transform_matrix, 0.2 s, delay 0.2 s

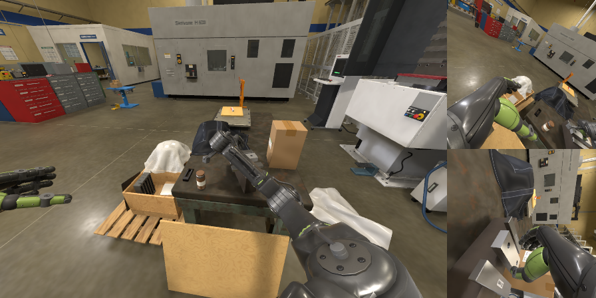R 530 -496 145, -23 -66 -72, 91 -41 8, 52, tips 15 13 124, 21 80 125, 4 80 125, -12 80 122, -28 82 109. L 459 75 334, 27 -88 -40, -96 -29 -2, 96, tips 15 12 123, 21 -106 124, 4 -106 125, -13 -107 122, -28 -104 102. Camera 94 -56 540, 68 -52 -51, -61 -79 0
right matrix: 0.342 0.910 -0.232 0.530 0.635 -0.406 -0.657 -0.496 -0.692 0.077 -0.717 0.145; gripper: 0.052; thumb: 0.015 0.013 0.124; index: 0.021 0.080 0.125; middle: 0.004 0.080 0.125; ring: -0.012 0.080 0.122; little: -0.028 0.082 0.109
left matrix: 0.099 -0.958 0.270 0.459 -0.388 -0.287 -0.876 0.075 0.916 -0.018 -0.400 0.334; gripper: 0.096; thumb: 0.015 0.012 0.123; index: 0.021 -0.106 0.124; middle: 0.004 -0.106 0.125; ring: -0.013 -0.107 0.122; little: -0.028 -0.104 0.102

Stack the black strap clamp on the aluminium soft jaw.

right matrix: 0.172 0.979 -0.108 0.569 0.744 -0.201 -0.637 -0.434 -0.645 0.029 -0.763 0.164; gripper: 0.051; middle: 0.004 0.081 0.125
left matrix: 0.098 -0.958 0.271 0.459 -0.387 -0.287 -0.876 0.075 0.917 -0.019 -0.399 0.334
